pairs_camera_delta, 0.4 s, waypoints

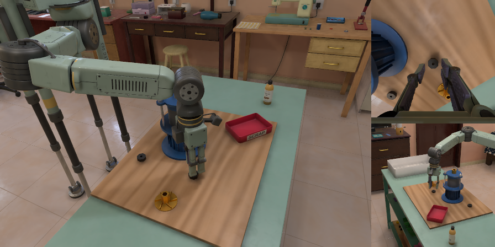R 21 113 708, 6 81 58, 39 51 -76, 37. Base. Camera 572, -6 -81 -58

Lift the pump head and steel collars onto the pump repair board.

position x=-14 y=-129 z=-65 rotation rx=+0.4 ry=+0.7 rz=+0.4 grip=+5 | base forward=+0 left=+0 turn_left=+0.0
